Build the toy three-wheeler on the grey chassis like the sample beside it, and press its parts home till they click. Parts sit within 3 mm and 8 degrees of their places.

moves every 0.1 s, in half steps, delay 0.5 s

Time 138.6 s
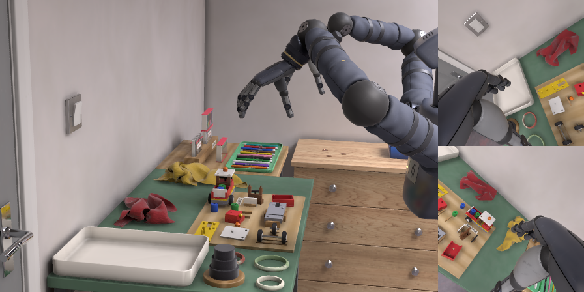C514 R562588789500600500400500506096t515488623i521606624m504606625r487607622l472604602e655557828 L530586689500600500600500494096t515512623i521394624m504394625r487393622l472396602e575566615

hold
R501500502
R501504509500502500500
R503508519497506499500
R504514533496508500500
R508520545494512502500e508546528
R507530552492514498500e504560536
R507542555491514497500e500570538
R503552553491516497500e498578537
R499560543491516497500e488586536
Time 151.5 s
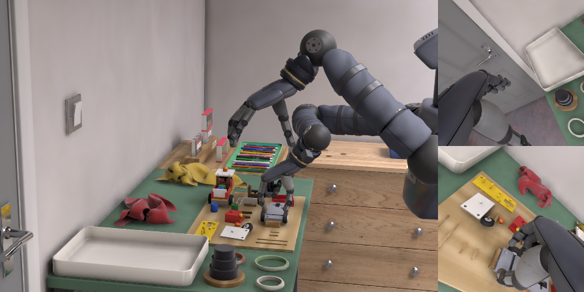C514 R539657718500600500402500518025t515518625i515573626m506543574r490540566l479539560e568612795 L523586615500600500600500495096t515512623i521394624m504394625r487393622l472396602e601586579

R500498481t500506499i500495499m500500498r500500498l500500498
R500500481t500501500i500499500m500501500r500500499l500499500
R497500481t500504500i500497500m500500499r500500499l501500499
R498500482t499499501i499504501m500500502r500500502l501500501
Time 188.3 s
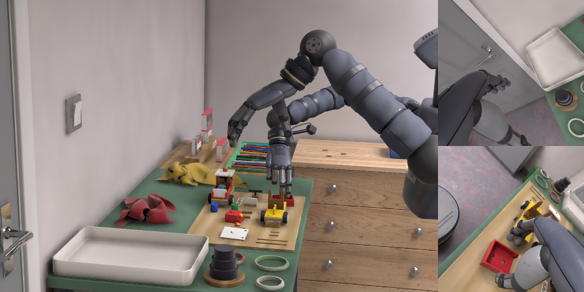C514 R550661769500600500500500400057t515511624i524583625m507583625r490540566l479539559e609597837 L523586615500600500600500495096t515512623i521394624m504394625r487393622l472396602e601586579

R500520500t500506500i500495500m500495500
R500512500i500495500
R502506499t500504500i500495500m500495500
Rt500504500i500495500m500495500
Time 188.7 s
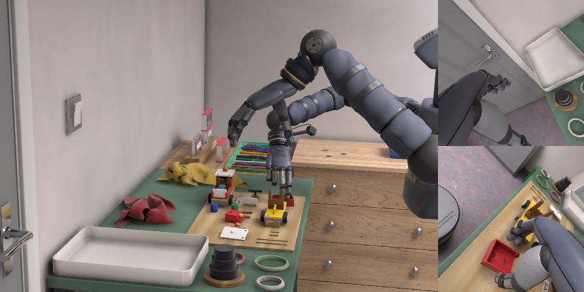C514 R550662769500600500500500400057t515511624i524583625m507583625r490540566l479539559e609598837 L523586615500600500600500495096t515512623i521394624m504394625r487393622l472396602e601586579

R500500500t500499500i500499500m500499500
Rt500506500i500498500m500499500r500500499
Rt501513498i499496499m500496499r500500497l501501498
Rt501519497i499493499m500493498
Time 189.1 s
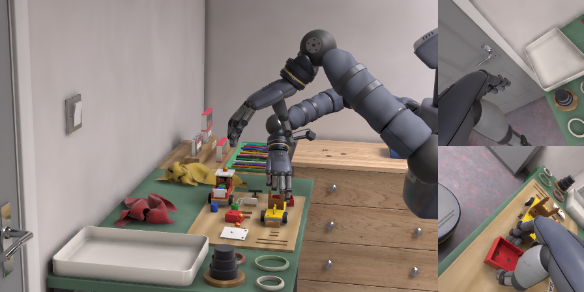C514 R550666769500600500501500400047t515516624i524578625m506578625r490540566l479539559e608599837 L523586615500600500600500495096t515512623i521394624m504394625r487393622l472396602e601586579

R500498500t501517497i499492499r500500497l501500497
R501488497500498500500t501517497i499490499m499490498r500500497l500500498
R499470491500492500500r500500497l500500498
R493438471500474500500r500500497l500500498
R488412448500452500500t501518497m500491498r500500497l500501498e438460459
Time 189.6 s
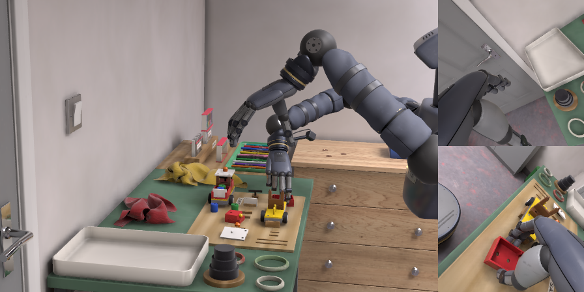C514 R550666769500600500501500400044t515518624i524576625m507576625r490540564l479539558e608599837 L523586615500600500600500495096t515512623i521394624m504394625r487393622l472396602e601586579

R483400425500432500500e409452432
R479404411500418500500r500501498l500501498e394454409
R478432407500414500500
R480462406502414499500
